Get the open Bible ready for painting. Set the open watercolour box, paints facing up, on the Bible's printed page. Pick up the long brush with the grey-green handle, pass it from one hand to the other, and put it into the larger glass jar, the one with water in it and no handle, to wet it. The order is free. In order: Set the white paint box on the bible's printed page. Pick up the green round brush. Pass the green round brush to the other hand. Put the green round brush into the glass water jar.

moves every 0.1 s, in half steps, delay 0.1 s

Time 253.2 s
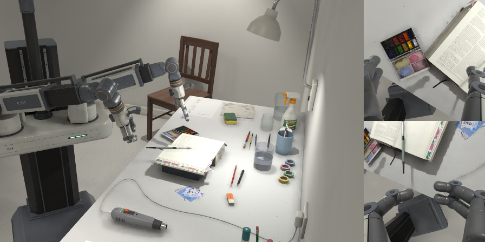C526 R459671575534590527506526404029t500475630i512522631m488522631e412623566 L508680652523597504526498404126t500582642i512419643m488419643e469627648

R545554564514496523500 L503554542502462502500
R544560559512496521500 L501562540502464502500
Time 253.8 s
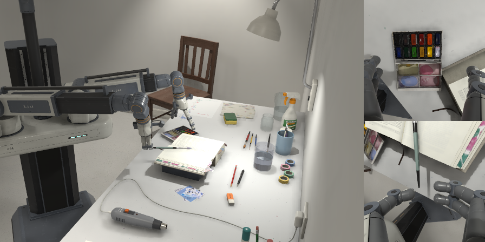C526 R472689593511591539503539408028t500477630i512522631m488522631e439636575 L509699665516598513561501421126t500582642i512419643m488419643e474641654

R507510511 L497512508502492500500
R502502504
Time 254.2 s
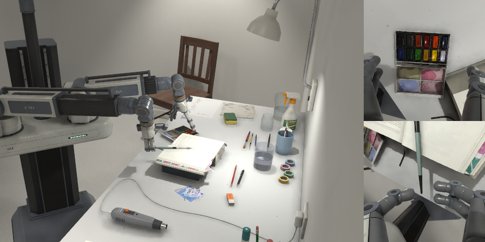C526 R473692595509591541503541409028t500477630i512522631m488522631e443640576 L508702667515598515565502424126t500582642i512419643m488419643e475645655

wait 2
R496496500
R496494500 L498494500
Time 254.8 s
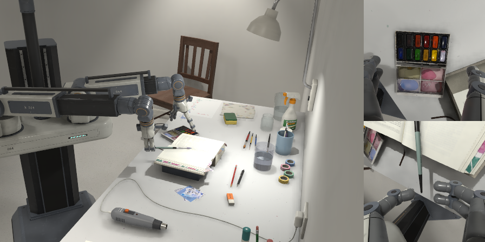C526 R473691595508591541503541409028t500477630i512522631m488522631e443640576 L508702667515598515565502424126t500582642i512419643m488419643e475644655

hold
R495510510t500499500i500499500m500499500 L496508502t500497501i500502501m500502501
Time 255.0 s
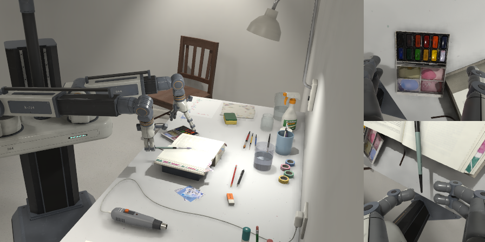C526 R473691595508591541503541409028t500477630i512522631m488522631e443639576 L509702667515598515565502424126t500582642i512419643m488419643e475644655

R491522519t500502499i500498499m500498499 L496520506
R490530525t500503500i500497500m500497500 L495534510
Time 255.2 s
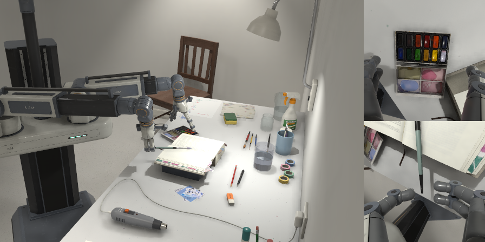C526 R473693596508591541503541409028t500477630i512522631m488522631e443640577 L508703667515598515565502424126t500581642i512420643m488420643e475645655

R494532524t500502499i500498499m500498499 L495540512498502500500i500501501m500501501
R499530518t500503499i500497499m500497499 L497538510
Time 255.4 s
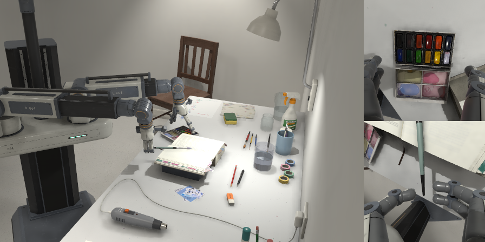C526 R472697599508591541502541409024t500479629i512520630m488520630e442643579 L508708668514598515565502424126t500580643i512421643m488421643e475648656

R499524512t500500499i500499500m500499500 L500528506
R500510506t500502499i500498499m500498499 L502522502
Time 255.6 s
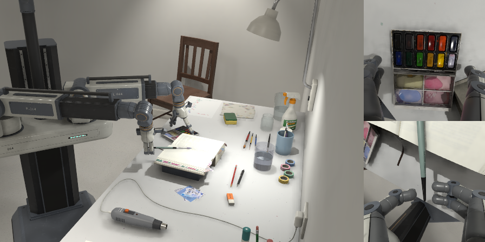C526 R472700601508591541502541409022t500480629i512519630m488519630e442646581 L508712669514598514565501424126t500579643i512421644m488421644e474652657

Rt500499500i500500501m500500501 L502516502
R498498500t500500501 L500508502
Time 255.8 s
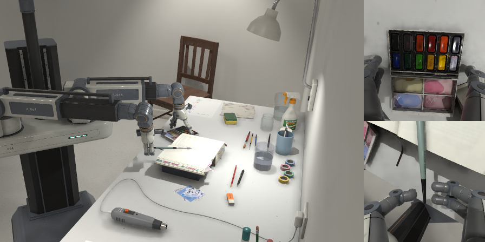C526 R472701601508591541503541409021t500480628i512518630m488518630e442648582 L508714669515598514565501424126t500579643i512421644m488421644e475654657

Ri500501501m500501501
hold
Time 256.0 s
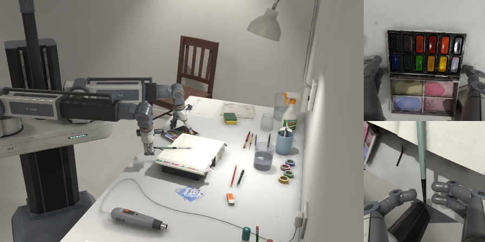C526 R472701601508591541503541409022t500480629i512519631m488519631e442648582 L509715670515598514565501424126t500579643i512421644m488421644e475655658

Rt500504501i500496500m500496500 Lt500497502i500505503m500505503
Rt500505500i500495500m500495500 Lt500489503i500513503m500513503
Rt500505500i500495500m500495500 Lt500489502i500513502m500513502
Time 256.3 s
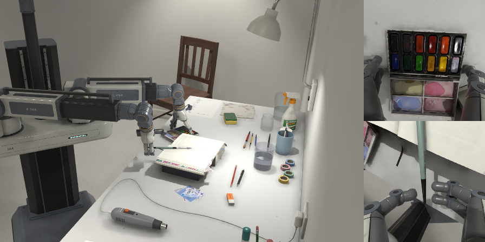C526 R472701601508591541503541409020t500481629i512518631m488518631e442648582 L508715670515598514565501424126t500579643i512422645m488422645e475655658

Rt500504500i500495500m500495500 Lt500491501i500512500m500512500
Ri500495500m500495500 Lt500499500i500498500m500505500
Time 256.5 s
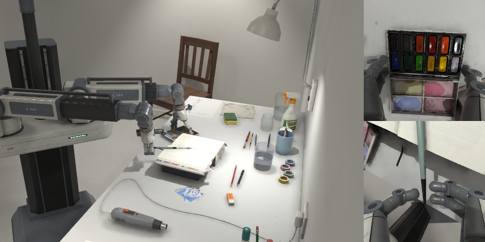C526 R472701601508591541503541409013t500484629i512515631m488515631e442648582 L509715670515598514565501424123t500572645i512432647m488431647e475655658

Rt500503500i500495500m500495500 Lt500503501i500502502m500502502
Rt500503500i500495500m500495500 Lt500498503i500507503m500505503
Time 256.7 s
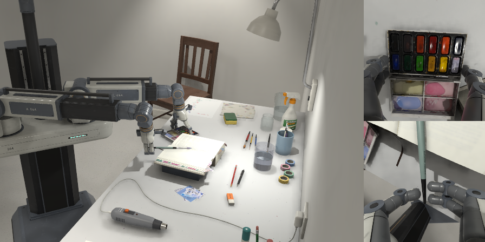C526 R472701601508591541503541409008t500486630i512512631m488512631e442648582 L508715670515598514565501424122t500572644i512432646m488433646e475655658

Rt500504500i500495500m500495500 Lt500493503i500510502m500509503
Rt500499500i500499500m500498500
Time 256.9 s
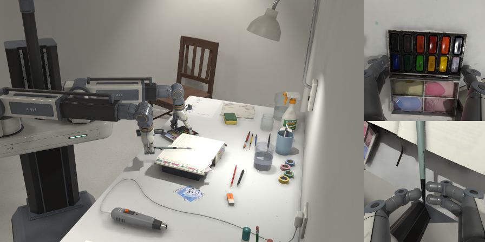C526 R472701601508591541503541409004t500488630i512509631m488509631e442648582 L508715670514598514565502424124t500573646i512433647m488432647e475655658

Rt500501498i500498498m500499498 Lt500490503i500510501m500511501
Rt500504496i500497497m500497497 Lt500490504i500511502m500512502
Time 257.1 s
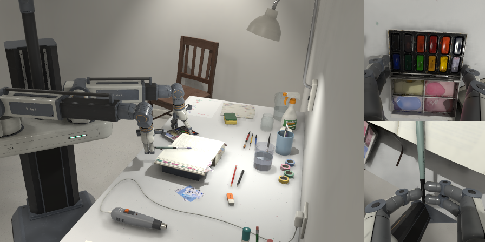C526 R472701601508591541503541409003t500488630i512508632m488508631e442648582 L508715670514598514565502424122t500572646i512434647m488433647e475655658

Rt500507496i500495497m500496497
Rt500506497i500496498 Li500511502m500511502
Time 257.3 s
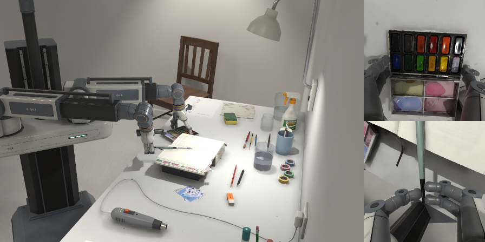C526 R472701601508591541503541409002t500488629i512508630m488507630e442648582 L508715670514598514565502424121t500572646i512434647m488434647e475655658

Ri500495498
hold
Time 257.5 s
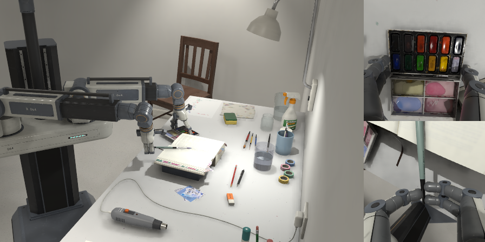C526 R472701601508591541503541409001t500489629i512508630m488507630e442648582 L508715670515598514565501424121t500573647i512434647m488434647e475655658

Rm500496498
hold
